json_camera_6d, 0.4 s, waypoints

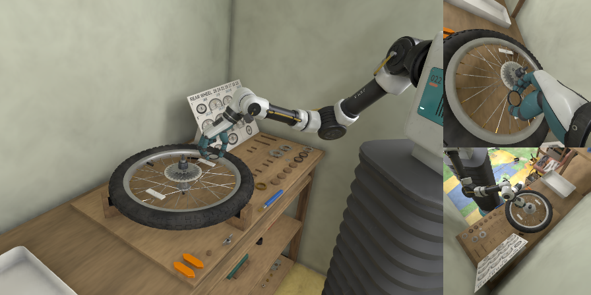R -28 26 1110, -5 89 46, -97 8 -25, 35, tips 15 22 124, 24 71 125, 7 72 125, -10 42 56, -22 42 51. Base. Camera 1477, 4 -89 -45
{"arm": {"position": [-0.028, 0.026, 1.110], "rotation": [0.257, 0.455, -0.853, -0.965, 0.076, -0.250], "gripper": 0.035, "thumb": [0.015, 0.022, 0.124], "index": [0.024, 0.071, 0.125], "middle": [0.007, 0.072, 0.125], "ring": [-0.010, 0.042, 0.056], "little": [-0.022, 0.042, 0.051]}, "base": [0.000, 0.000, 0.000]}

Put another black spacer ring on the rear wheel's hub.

{"arm": {"position": [-0.095, -0.006, 1.069], "rotation": [0.108, 0.454, -0.884, -0.993, 0.014, -0.114], "gripper": 0.020, "thumb": [0.016, 0.040, 0.120], "index": [0.023, 0.062, 0.123], "middle": [0.006, 0.063, 0.122], "ring": [-0.011, 0.042, 0.056], "little": [-0.021, 0.041, 0.051]}, "base": [0.000, 0.000, 0.000]}
